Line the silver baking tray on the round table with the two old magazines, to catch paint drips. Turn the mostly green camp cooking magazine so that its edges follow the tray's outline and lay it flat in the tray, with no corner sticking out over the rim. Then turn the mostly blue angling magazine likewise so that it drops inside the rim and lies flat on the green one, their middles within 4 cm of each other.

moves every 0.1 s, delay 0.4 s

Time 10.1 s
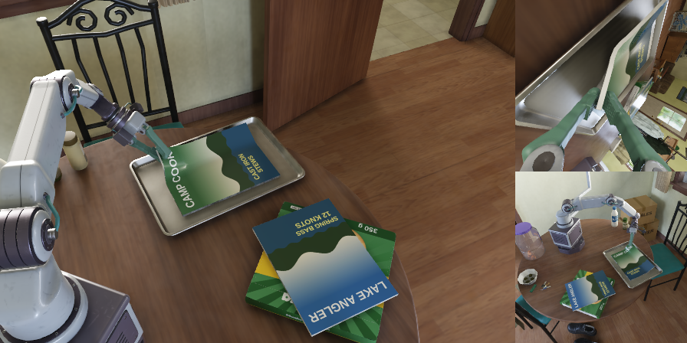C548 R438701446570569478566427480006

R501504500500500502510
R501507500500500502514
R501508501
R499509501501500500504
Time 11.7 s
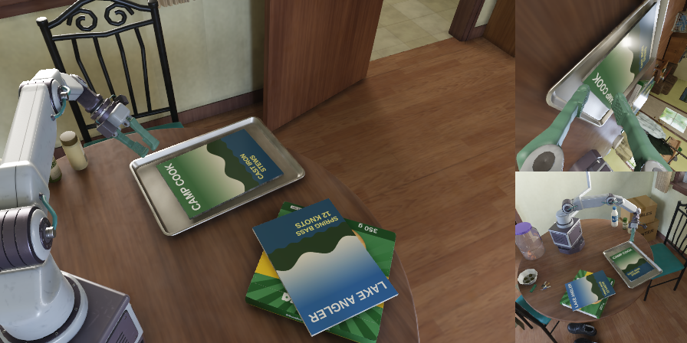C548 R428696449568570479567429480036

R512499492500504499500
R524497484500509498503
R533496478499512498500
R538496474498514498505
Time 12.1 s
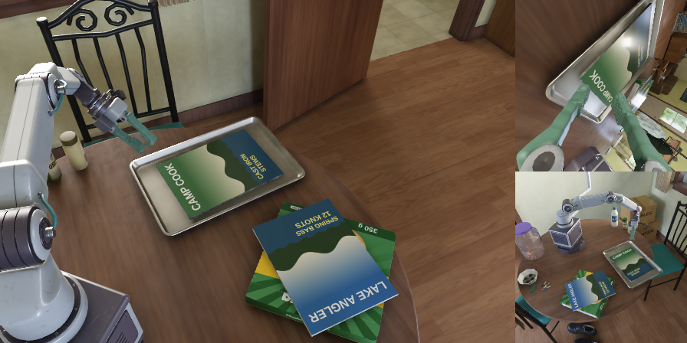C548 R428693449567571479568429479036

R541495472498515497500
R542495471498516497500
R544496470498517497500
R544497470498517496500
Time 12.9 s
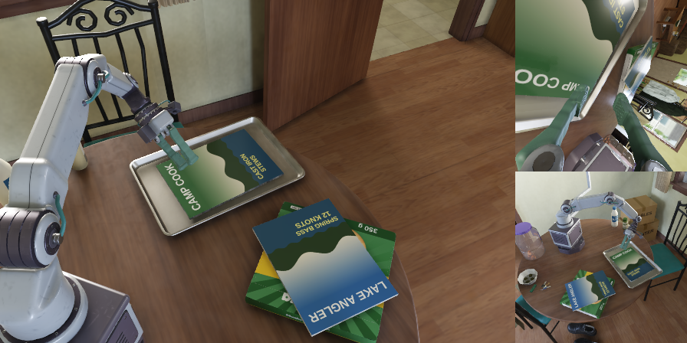C548 R458690429558565452551424459042

R540505472496515497500
R537507474496513497500
R530511477496511497500
R523515481496508497500
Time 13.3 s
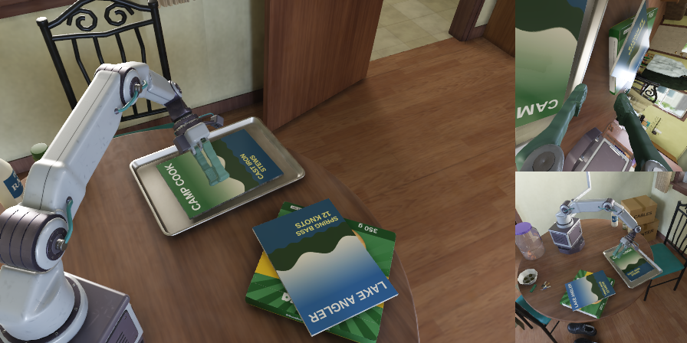C548 R476691416547560435536420452045

R515517486496504498500
R508515491496502498500
R503509496
hold
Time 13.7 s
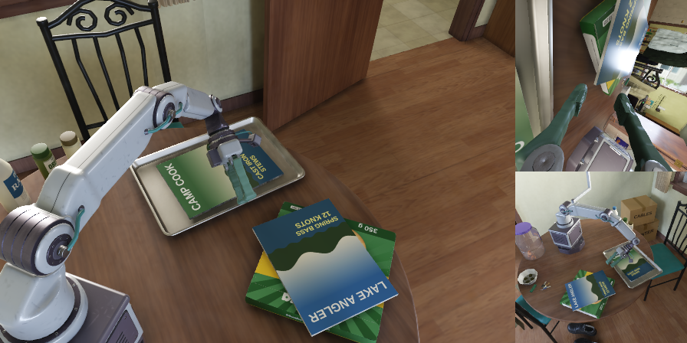C548 R491695404536554424523416451045

hold
hold
hold
R503504494
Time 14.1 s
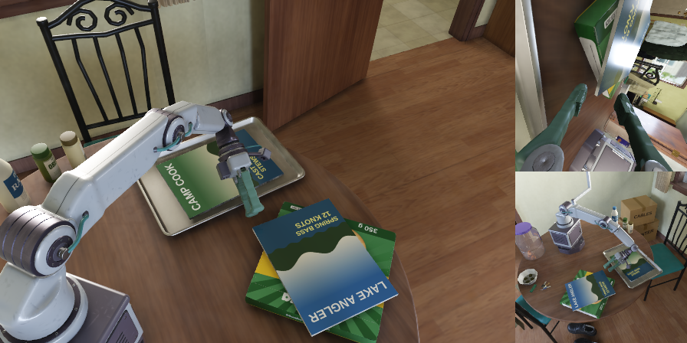C548 R494700401534550420520413454045

R506508486
R508509480
R509508478
R508506481
R506502487500499500483
R503496493
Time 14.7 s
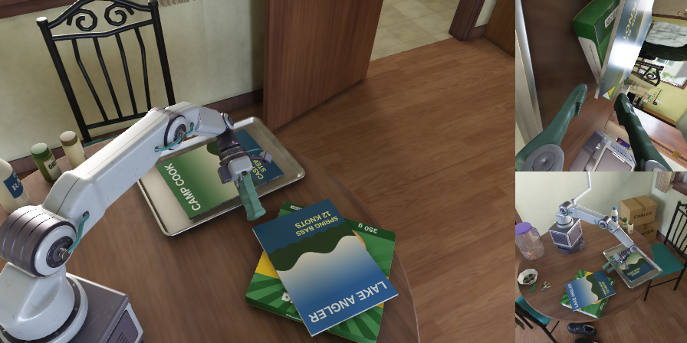C548 R495701398534550420520413454045

R501492498
R500493500
hold
R500500500
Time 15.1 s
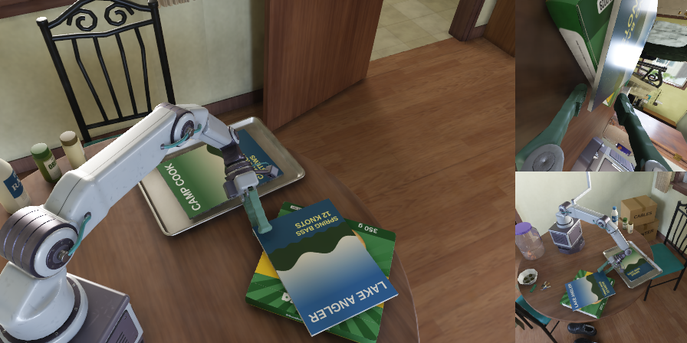C548 R499704390535550421520413454045

R500500500500500500472
R500500500
hold
hold
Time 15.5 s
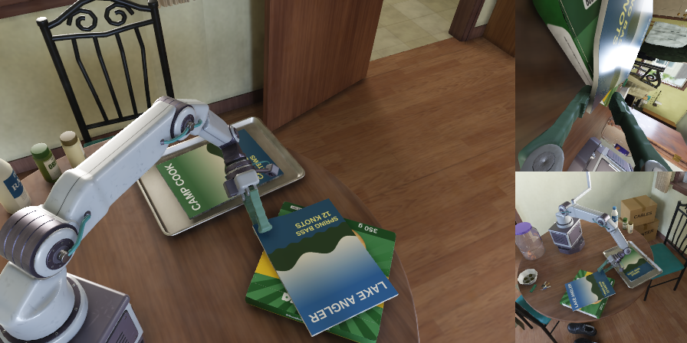C548 R499702389535550421520413454028

hold
hold
R501487499502501501500
R502473497503501502500
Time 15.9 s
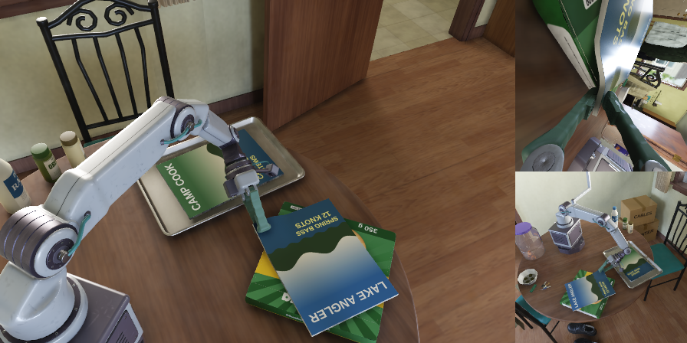C548 R499702389535550421520413455007

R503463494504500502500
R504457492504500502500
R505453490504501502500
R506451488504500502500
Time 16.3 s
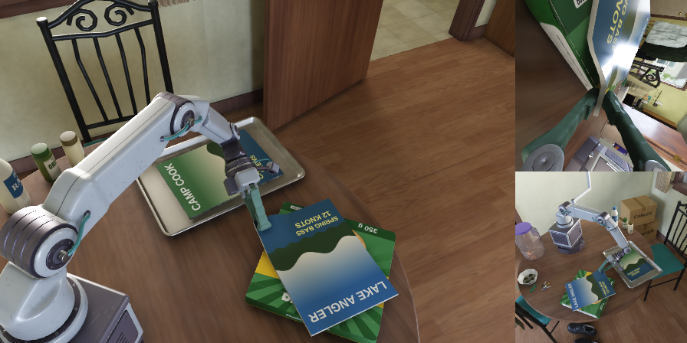C548 R499698389534552422521414453006

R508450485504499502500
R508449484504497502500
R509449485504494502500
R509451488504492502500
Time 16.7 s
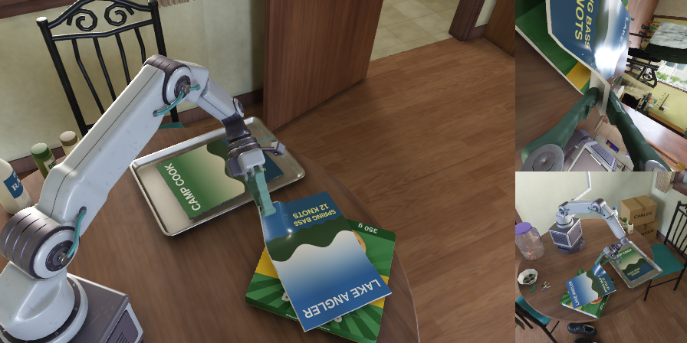C548 R501679385533558426524419447009

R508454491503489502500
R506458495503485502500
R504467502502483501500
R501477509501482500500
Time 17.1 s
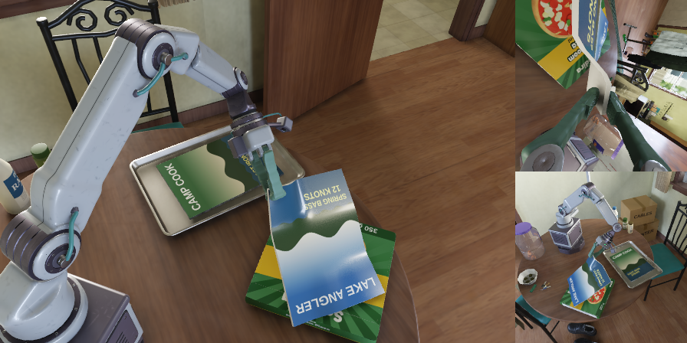C548 R505657378536565433531424443009

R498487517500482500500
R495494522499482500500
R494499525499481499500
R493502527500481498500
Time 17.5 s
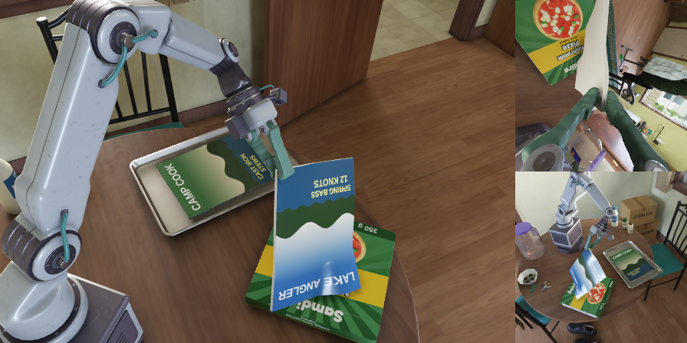C548 R507641377548568445545427449007

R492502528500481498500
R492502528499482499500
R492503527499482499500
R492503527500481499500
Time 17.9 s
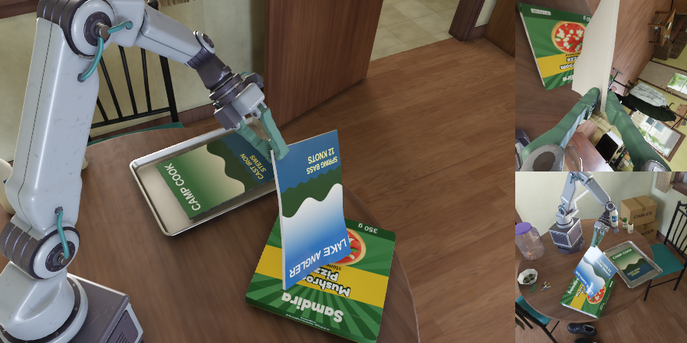C548 R505639387562568461557426464007

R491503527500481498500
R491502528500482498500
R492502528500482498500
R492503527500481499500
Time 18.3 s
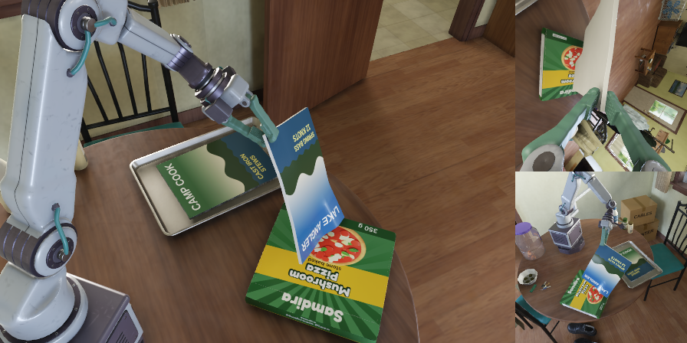C548 R502640399572566479563425482007

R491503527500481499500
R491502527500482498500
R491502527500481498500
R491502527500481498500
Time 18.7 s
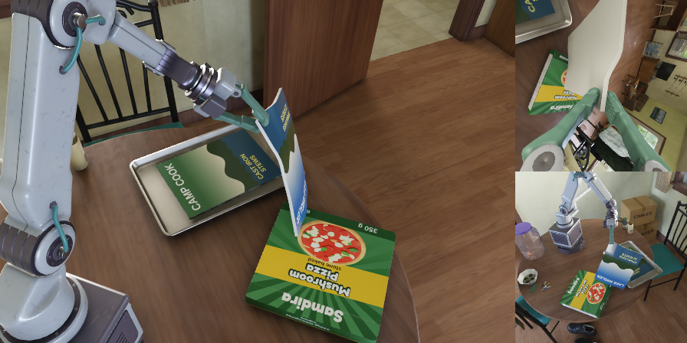C548 R498642411577564501564423500007

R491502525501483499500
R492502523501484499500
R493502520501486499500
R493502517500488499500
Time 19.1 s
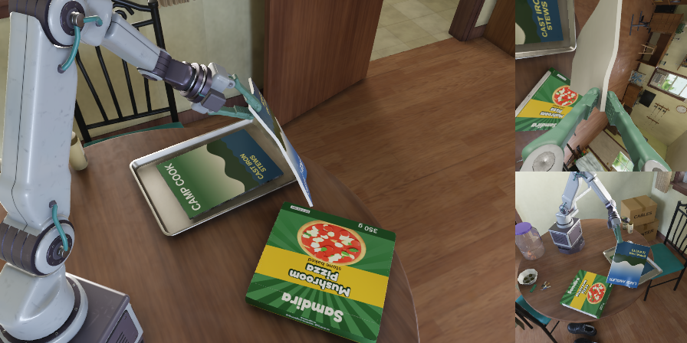C548 R495643423575562523559422519007

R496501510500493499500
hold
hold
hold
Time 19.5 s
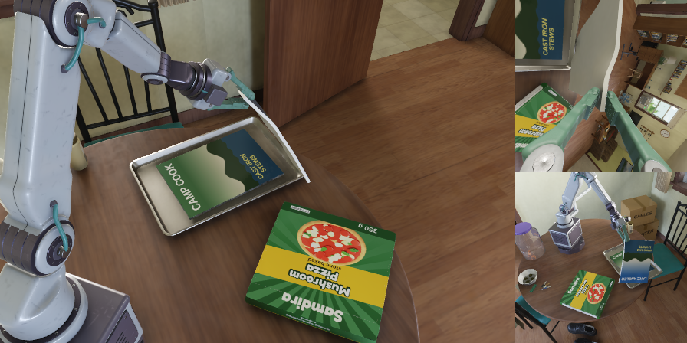C548 R491644433568561540553421531007

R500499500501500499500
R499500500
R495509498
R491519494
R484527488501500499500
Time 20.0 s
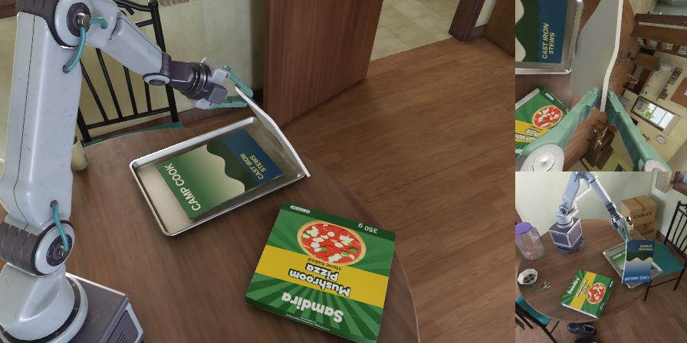C548 R491644435567561543551421533007

R476532483501500498500
R470535480501501498500
R468537478501501498500
R470539477502501497500
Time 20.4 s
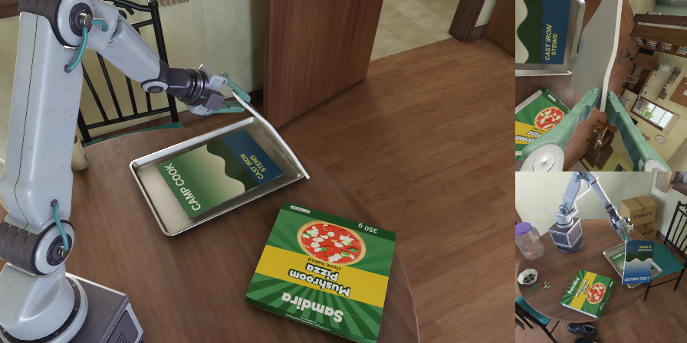C548 R489648434567560544550420533007

R472541479502501497500
R476543482501501497500
R479543484501500497500
R482543486502500497500
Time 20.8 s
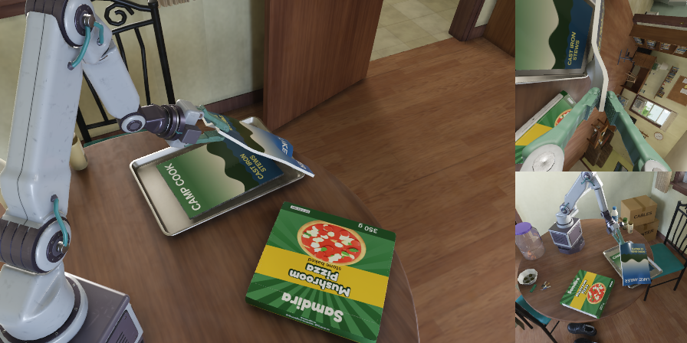C548 R476663426569557545547418531006

R485542488502500498500
R489539491501500498500
R492534493501500498500
R494526495
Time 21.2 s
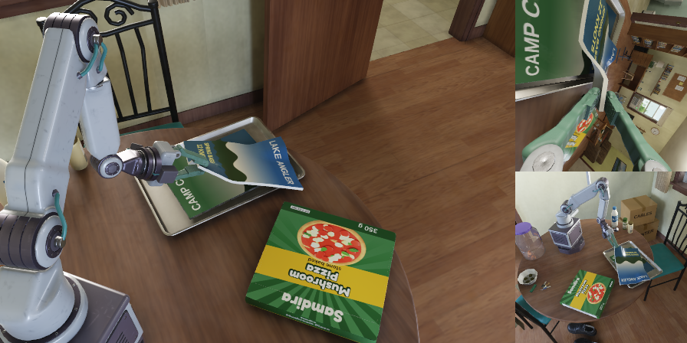C548 R465681419572552547543414528006

R496518497500500499500
R499510499499500500500
R500504500
hold
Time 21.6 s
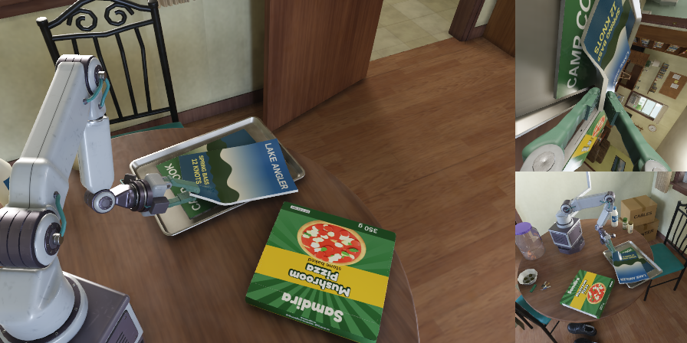C548 R460698415574547548540412526006

hold
R500501501499496501500
R500501501499491502500
R499501501499486502500
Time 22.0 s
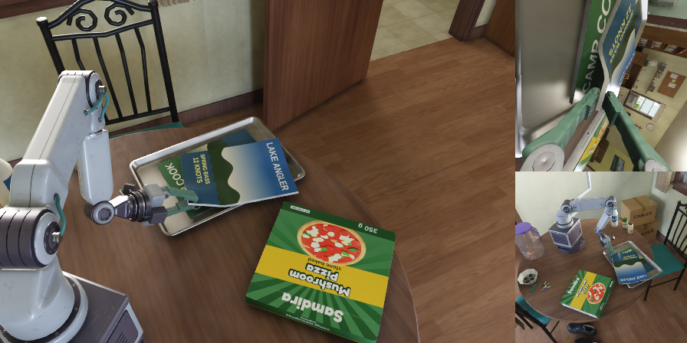C548 R459703414574546549538411525006

R498501501499485501500
R498500501499487500500
R499500501499489501500
R499500501500493501500
